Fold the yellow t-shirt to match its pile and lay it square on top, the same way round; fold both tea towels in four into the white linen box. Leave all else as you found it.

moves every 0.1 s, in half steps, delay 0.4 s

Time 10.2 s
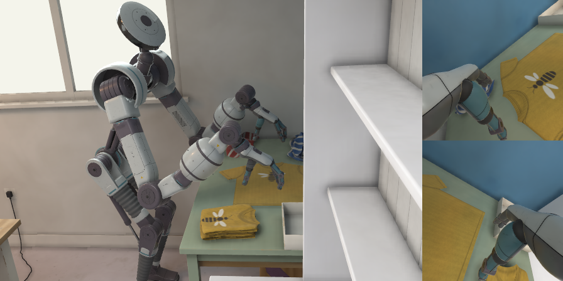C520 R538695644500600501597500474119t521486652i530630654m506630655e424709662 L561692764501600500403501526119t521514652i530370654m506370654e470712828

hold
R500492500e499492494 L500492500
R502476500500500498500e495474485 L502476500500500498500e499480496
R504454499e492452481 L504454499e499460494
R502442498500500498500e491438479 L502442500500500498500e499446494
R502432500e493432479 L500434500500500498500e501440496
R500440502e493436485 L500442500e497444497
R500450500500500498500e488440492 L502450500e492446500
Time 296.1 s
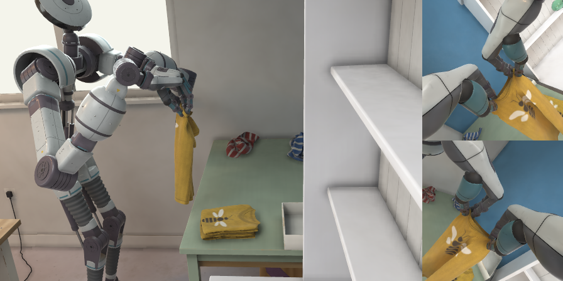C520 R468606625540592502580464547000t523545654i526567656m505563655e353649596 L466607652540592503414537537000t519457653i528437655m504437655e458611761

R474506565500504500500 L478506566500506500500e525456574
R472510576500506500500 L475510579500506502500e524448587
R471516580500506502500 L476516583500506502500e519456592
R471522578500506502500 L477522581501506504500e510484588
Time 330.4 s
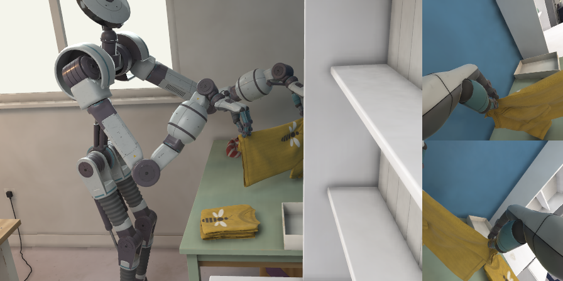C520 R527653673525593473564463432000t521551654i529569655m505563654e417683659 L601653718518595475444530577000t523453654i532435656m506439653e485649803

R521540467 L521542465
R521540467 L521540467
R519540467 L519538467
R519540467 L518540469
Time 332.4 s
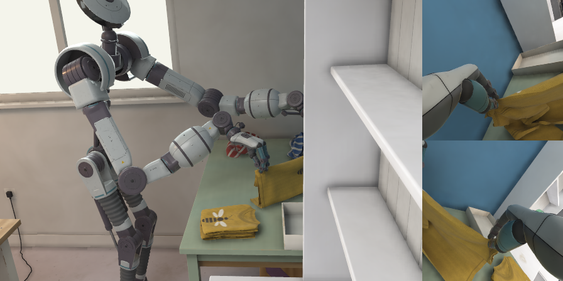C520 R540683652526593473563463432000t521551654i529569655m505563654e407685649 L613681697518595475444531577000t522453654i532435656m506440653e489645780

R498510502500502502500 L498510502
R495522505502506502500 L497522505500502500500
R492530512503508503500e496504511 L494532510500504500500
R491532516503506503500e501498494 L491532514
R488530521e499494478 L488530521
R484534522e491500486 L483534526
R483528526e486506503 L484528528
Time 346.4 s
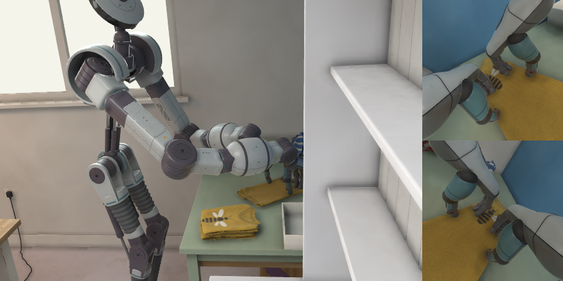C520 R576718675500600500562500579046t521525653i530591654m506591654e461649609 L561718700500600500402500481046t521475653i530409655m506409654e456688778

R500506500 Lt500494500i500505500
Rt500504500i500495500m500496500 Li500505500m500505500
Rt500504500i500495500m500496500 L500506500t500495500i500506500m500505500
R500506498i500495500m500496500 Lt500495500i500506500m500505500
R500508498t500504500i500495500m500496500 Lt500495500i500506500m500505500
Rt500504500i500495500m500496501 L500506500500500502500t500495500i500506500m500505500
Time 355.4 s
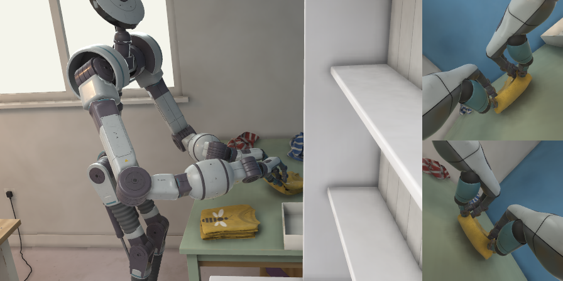C520 R559703665547584528549449571000t521546654i529565656m506564654e418662587 L544703690547584528415551490000t522451654i530430656m506435655e452690777

R471526482 L469526482
R472532486 L472532484e486506493
R478530486 L477530487
R483530487 L483530489
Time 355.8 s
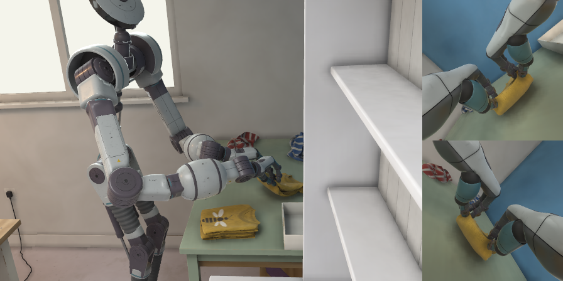C520 R552702660547584528549449571000t521546654i529565656m506564654e412661582 L537702685547584528415551490000t522451654i530430656m506435655e448692774

R488528492 L488528492
R491524496 L491524496
R495514497 L493514497
R499506496 L498506498
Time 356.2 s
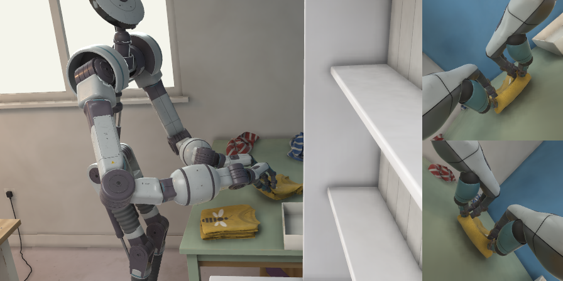C520 R547708657547584528549449571000t521546654i529565656m506564654e406663582 L532708682547584528415551490000t522451654i530430656m506435655e445693773

hold
R500502500
hold
hold
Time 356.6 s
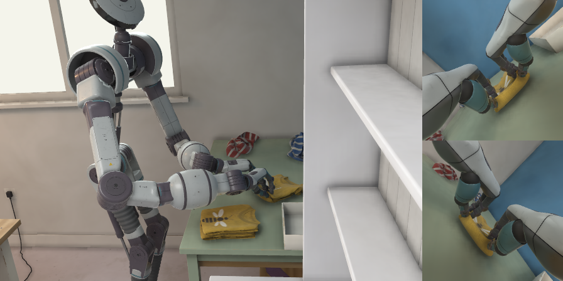C520 R545712656547584528549449571000t521546654i529565656m506564654e405664583 L530712681547584528415551490000t522451654i530430656m506435655e444693772

Rt503524491i500483493m500497497 L498498500t502478490i499515493m501505496
R498498498t502504497i501504500m500509500 L498496498t500499497i499498498m500492499
R495496497t501488499i500517499m500517500 L497496497t499516500i499487499m500487500
R495496497t500483500i499519499m500519501 L497496497t499519501i500485500m500485500
R498498498t500482501i499518498 L496498499t500518501i500486500m500486501
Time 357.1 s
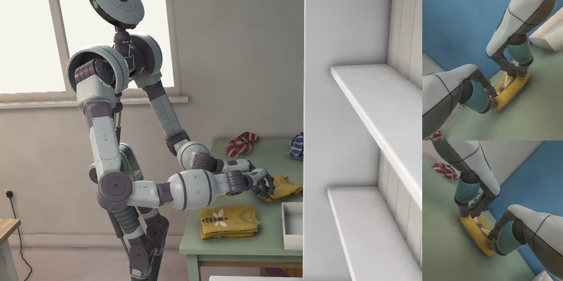C520 R545713656546584528549449571000t521546654i529565656m506564654e405664583 L530713681547584528415551490000t522451654i530430656m506435655e443693772

R498498498t500493500i500507499m500505500 L496498499t500507500i500495500m500492500
R498496498t500499500i500501500 L498496498m500497500
R496496499 L498496498t500499500i500501500
R496496499 L498496498
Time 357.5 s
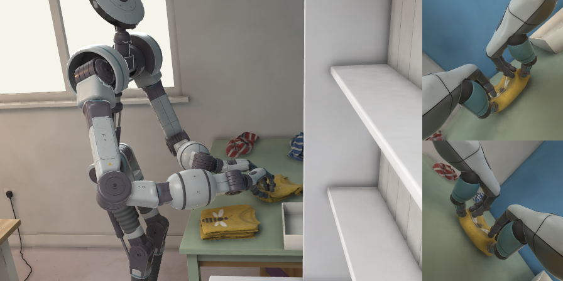C520 R544712656547584528549449571028t521534653i530582655m506583654e404663583 L530712681547584528415551490027t521466653i530417655m506420654e443694772

R496498499i500499500 L496498499
L498498498
R500500500
hold
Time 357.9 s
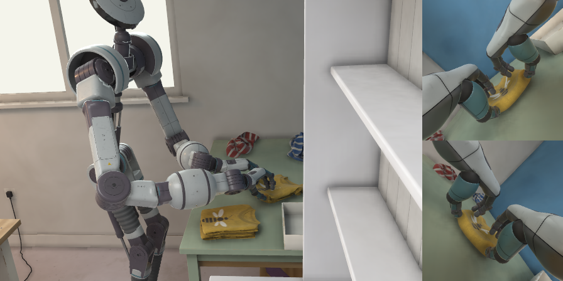C520 R544711655546584528549449571034t521531653i530586655m506585654e403663582 L529711680547584528415551490035t521470653i530415654m506415654e443694772

hold
R500480500498498502500t500498500i500502500m500502500 L500482500498500502500t500502500i500499500m500498500e508496498
R500460500497498505500t500495500i500505500m500506500 L502462500495500507500t500505500i500495500m500495500e511496495
R507444503494498510500t500494500i500506500 L507444503492500512500t500506500i500494500m500494500e515494493
R512450508491498514500t500496500 L510448508491500516500i500496500e512496491
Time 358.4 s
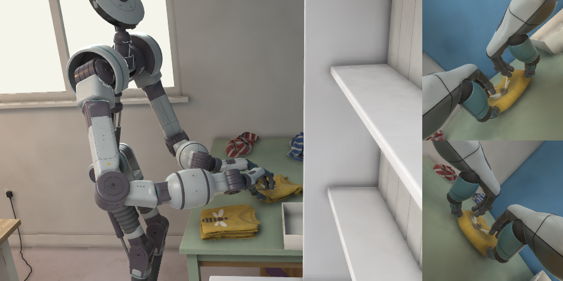C520 R544711655546584528549449571034t521531653i530585655m506585654e403663582 L529711680547584528415551490034t521469653i530415654m506415654e443694771

R533452519487500517500 L532452522489500517500e520494499
R550464532486500522500 L551464534488500519500e524492507
R561476542486500522500 L561478542488500521500e527490512
R565484545488500519500 L565484545486500522500e528488514
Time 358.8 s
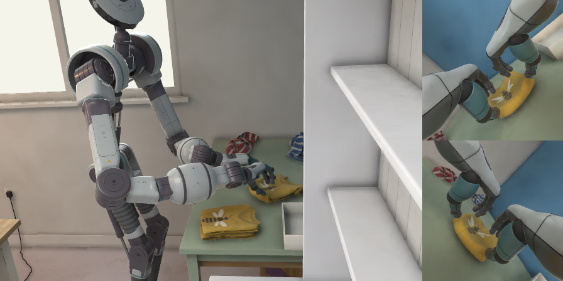C520 R544703656542587526551454573044t521526653i530590655m506590654e409656577 L529703680541587525412545488044t521474653i530410654m506410654e446693770

R563494543488500519500 L563494543488500519500e526488517
R563498541488500519500 L563498541487500517500e526490517
R557498536489500515500 L555502537489500515500e523490513
R548504532490500512500 L549506534490500512500
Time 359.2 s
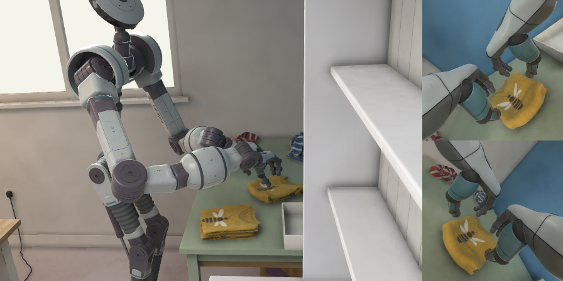C520 R554696662529594518556468576046t521525653i530591655m506591654e428652582 L539696687528594518406531485046t521475653i530409654m506409654e451691773

R540504524492502510500 L539506526494500510500
R529506520494502508500 L529504520495500507500
R515504511 L516502509
L505500503498500500500
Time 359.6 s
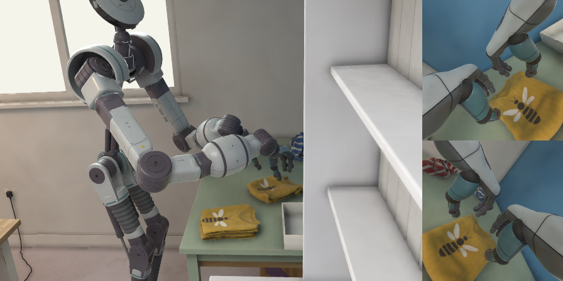C520 R566696670516598511559481579046t521525653i530591655m506591654e446649592 L551697695516598510403517483046t521475653i530409654m506409654e456689775

hold
R500498498
R502502500500500500500t500498500i500501500m500502500 L500502500t500501500i500499500m500499500
R508510498498502502500t500495500i500505500m500505500 L505510503498498502500t500505500i500495500m500496500
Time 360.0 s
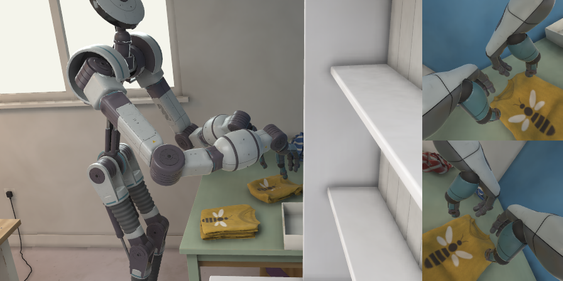C520 R571697674512599507560487579046t521525653i530591655m506591654e451648596 L556698698511599507402512482046t521475653i530409654m506409654e458688776

R514520499497504505500t500492500i500508500m500508500 L508518506497496505500t500508500i500492500m500492500
R520528498495506507500t500490500i500509500m500509500 L508526508495494505500t500510500i500490500m500490500
R520534498496508509500 L508534510495492505500m500493500
R516540496496508509500e519496520 L508540510495492507500
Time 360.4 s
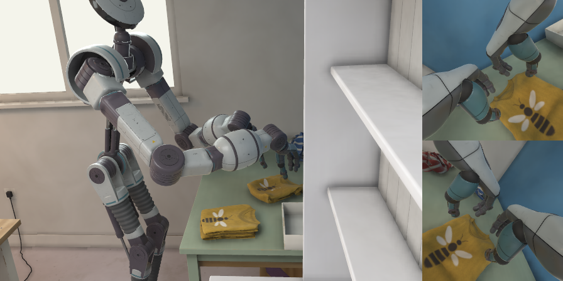C520 R571698673512599507560487579047t521524653i530592655m506592654e451648597 L556698698511599507402512482047t521476653i530408654m506408654e457688776

R512542499494506508500 L508542506495494507500
R508538500493504506500 L507538505495498507500
R502536502495500505500 L505536503495500507500e497502505
R500530502497500505500 L502528502e499502506
